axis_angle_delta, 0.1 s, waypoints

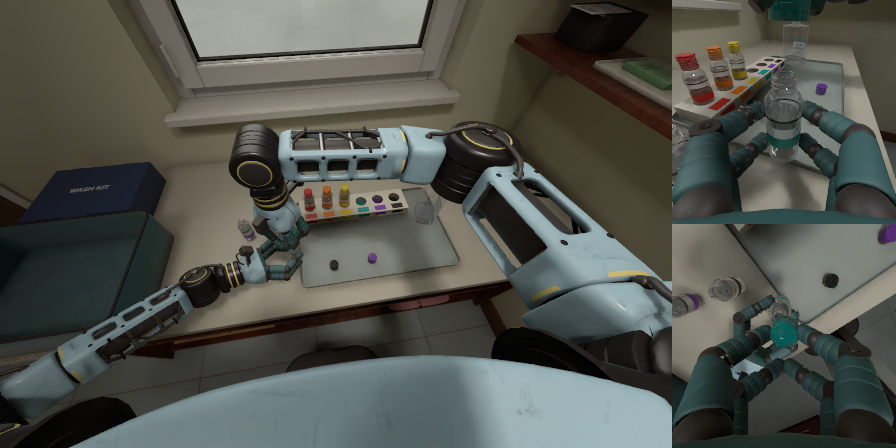R 387 64 174, -1 0 -100, -59 -81 1, 18, tips 18 -17 130, 19 17 131, -19 5 127, -19 -5 127. L 401 61 72, 34 -92 -19, -94 -35 0, 26, tips 19 20 130, 19 -21 130, -19 -21 130, -19 21 130. Base. Head -8 56. Camera 124 -8 604, 55 -8 -83, -14 -99 0

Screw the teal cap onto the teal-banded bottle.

right position: -0.1 0.2 -2.7; rotation: 0.07 -0.08 0.99 5.2; gripper: 0.3; thumb: 0.0 2.2 -1.0; index: 0.0 -3.4 -1.9; middle: 0.0 -2.0 -1.2; ring: 0.0 2.0 -1.2
left position: 0.0 0.0 0.1; rotation: 0.30 0.95 -0.01 0.4; gripper: 1.1; thumb: 0.0 -1.5 -0.5; index: 0.0 2.3 -0.9; middle: 0.0 2.5 -1.0; ring: 0.0 -2.5 -1.1
base: 0.0 0.0 0.0
head: -0.3 -0.3
